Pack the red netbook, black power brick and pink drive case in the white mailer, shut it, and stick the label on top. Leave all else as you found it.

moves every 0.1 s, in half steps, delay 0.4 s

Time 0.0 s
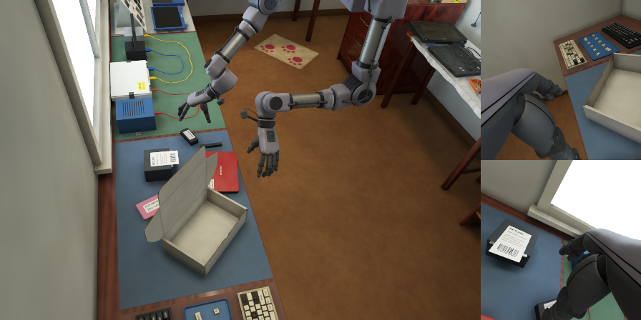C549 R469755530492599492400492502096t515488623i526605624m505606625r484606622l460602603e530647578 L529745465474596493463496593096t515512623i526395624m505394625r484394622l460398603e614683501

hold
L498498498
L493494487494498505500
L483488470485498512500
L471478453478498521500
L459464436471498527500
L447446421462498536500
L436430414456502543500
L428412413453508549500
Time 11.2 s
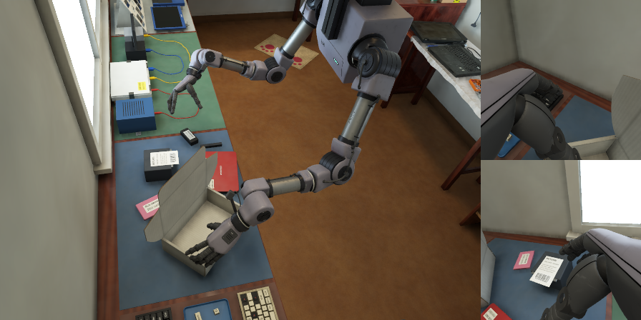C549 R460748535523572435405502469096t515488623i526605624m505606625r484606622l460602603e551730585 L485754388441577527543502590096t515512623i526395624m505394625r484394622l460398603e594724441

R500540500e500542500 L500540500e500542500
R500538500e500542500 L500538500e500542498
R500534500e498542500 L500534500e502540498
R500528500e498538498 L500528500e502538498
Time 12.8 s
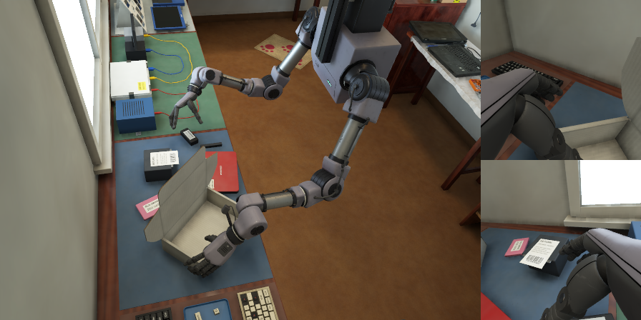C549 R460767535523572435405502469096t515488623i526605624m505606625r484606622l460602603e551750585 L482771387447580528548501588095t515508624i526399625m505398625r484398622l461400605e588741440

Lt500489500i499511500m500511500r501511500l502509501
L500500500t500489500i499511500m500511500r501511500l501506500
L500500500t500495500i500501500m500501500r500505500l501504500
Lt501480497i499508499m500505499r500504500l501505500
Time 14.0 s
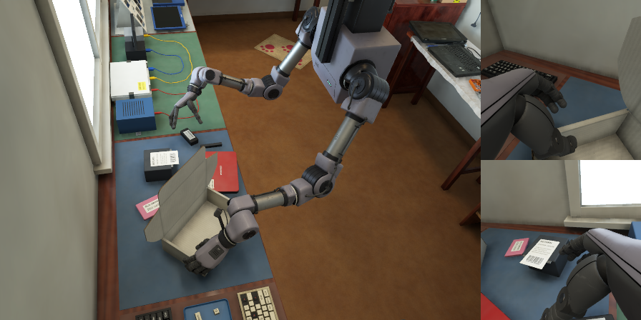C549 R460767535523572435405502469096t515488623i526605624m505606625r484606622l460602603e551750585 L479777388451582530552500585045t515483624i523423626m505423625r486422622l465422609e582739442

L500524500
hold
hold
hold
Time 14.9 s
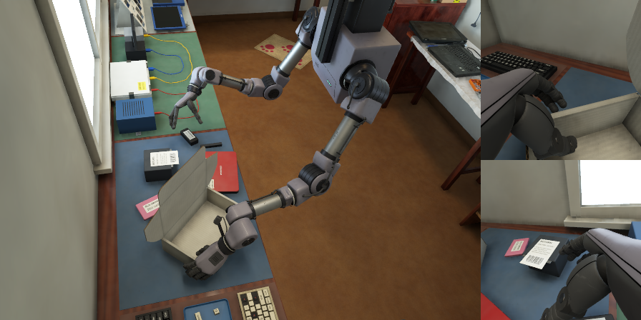C549 R460767535523572435405502469096t515488623i526605624m505606625r484606622l460602603e551750585 L479787388451582530552500585045t515483624i523423626m505423625r487423622l465422609e580739443

Li499506500m500505500r500505500l501505500
Lt500496500i499506500m500505500r500505500l501505500
Lt500496500i499506500m500505500r500505500l501505500
Lt500496500i499506500m500505500r500505500l501504500
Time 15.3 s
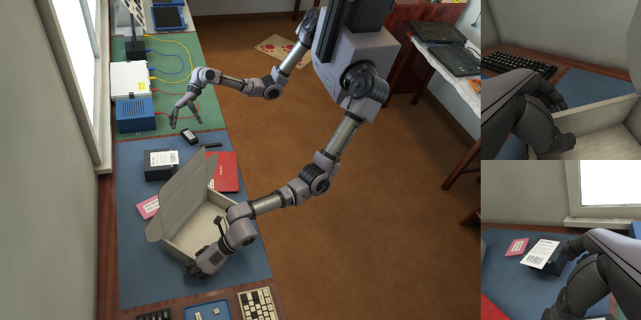C549 R460767535523572435405502469096t515488623i526605624m505606625r484606622l460602603e551750585 L479787388451582530552500585033t515478624i522431626m505429625r487429622l467429609e580739444

Lt500496500i499506499m500505500r500505500l501504500
Lt500495500i499507499m500505500r500505500l501504500
Lt500495500i499506500m500505500r500505500l501504500
Lt500495500i500499500m500505500r500505500l501505500
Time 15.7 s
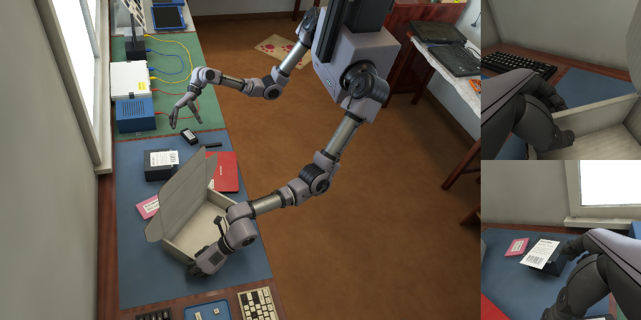C549 R460767535523572435405502469096t515488623i526605624m505606625r484606622l460602603e551750585 L479787388451582530552500585022t515474624i522438626m505435625r488435622l468435609e580739444

Lt500495500i500498500m500505500r500505500l501505500
Lt501500500m500505500r500506500l501505500
Lt500501500m500505500r501506500l501505500
Lt500495498i500503499m500501499r500502499
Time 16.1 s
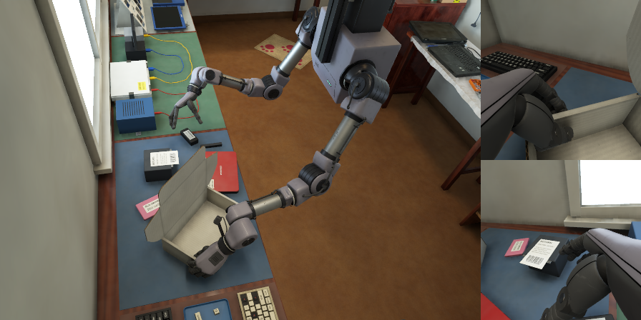C549 R460767535523572435405502469096t515488623i526605624m505606625r484606622l460602603e551750585 L479787387451582530552500585010t515468624i521445626m505441625r488441622l469440609e580739443

Lt501487496i500506498r500502499
Lt502481494i499508497m500500498r500502499
Lt502483495m500502499r500502499
L502500496502498500500t501485496m500503499l500502499
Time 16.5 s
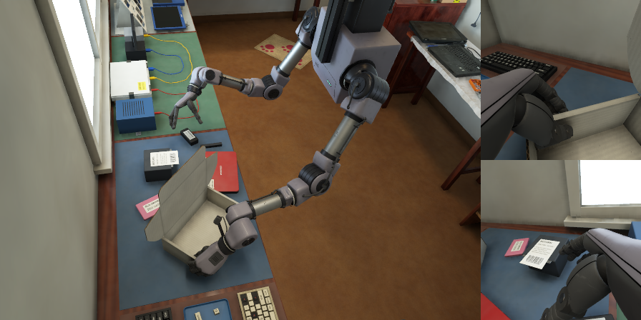C549 R460767535523572435405502469096t515488623i526605624m505606625r484606622l460602603e551750585 L479787387451582530552500585010t515469625i521442625m505446626r489447622l471446609e580739443

L507498493502494500500t501486496r500503499
L515498486500490500500
L522498481500484500500l500501500
L530500477500478500500
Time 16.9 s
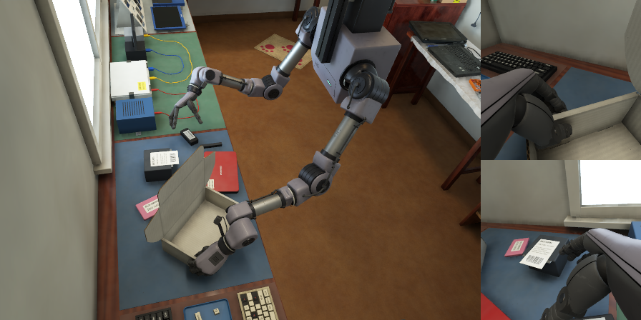C549 R460767535523572435405502469096t515488623i526605624m505606625r484606622l460602603e551750585 L479787388451582530552500585005t515465624i521445625m505445625r489446622l471447610e580739443

L537500474500474500500
L542500475500468500500
L544500481500466500500
L543500489500466500500
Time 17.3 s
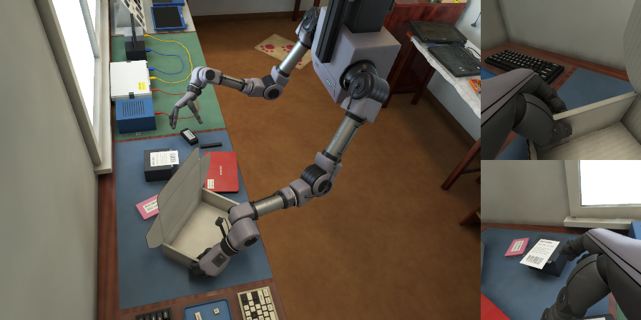C549 R460767535523572435405502469096t515488623i526605624m505606625r484606622l460602603e551750585 L483786384449582525544500590005t515465624i521445625m505445625r489446622l471447609e584741443

L542500493500464500500
L538502502500464502500
L537502508500466502500
L538502514500466500500
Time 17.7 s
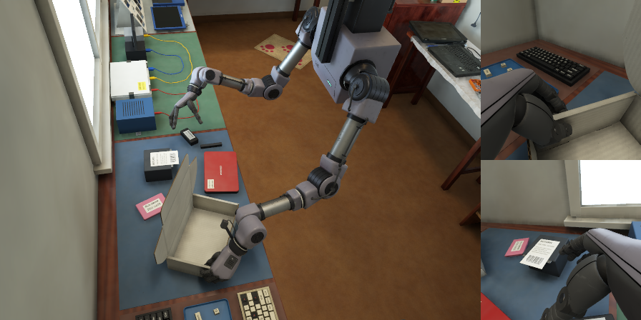C549 R460767535523572435405502469096t515488623i526605624m505606625r484606622l460602603e551750585 L492786379445582512522500598005t515465624i521445625m505445625r489446622l471447609e592745445

L536500516500464500500
L534500518502464500500
L532500521502464500500
L531500523500464500500
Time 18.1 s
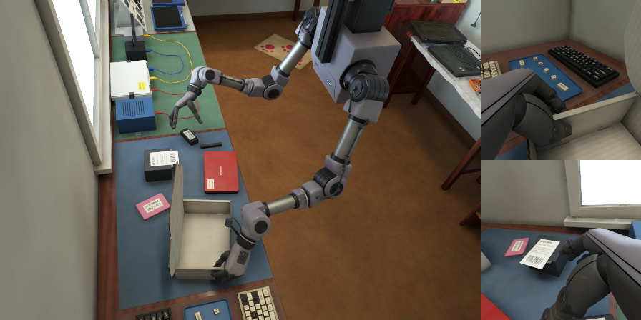C549 R460767535523572435405502469096t515488623i526605624m505606625r484606622l460602603e551750585 L500786379443582497496500600005t515465624i521445625m505445625r489446622l471447609e597749449

L529500525500466500500
L529500527500466500500
L527500527500464500500
L523502530502464500500
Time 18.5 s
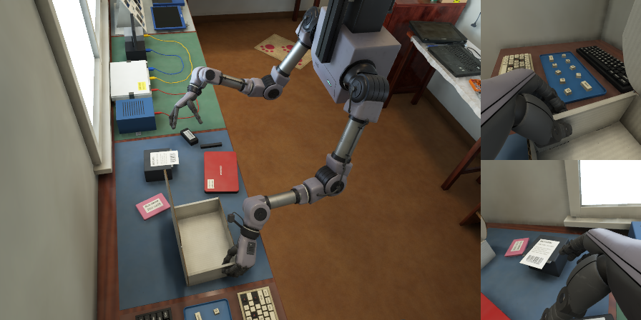C549 R460767535523572435405502469096t515488623i526605624m505606625r484606622l460602603e551750585 L508786382446582482469500595005t515465624i521445625m505445625r489446622l471447609e599752455

L522500532502466500500
L522500532500466500500
L518500532500468500500
L513502529500472500500
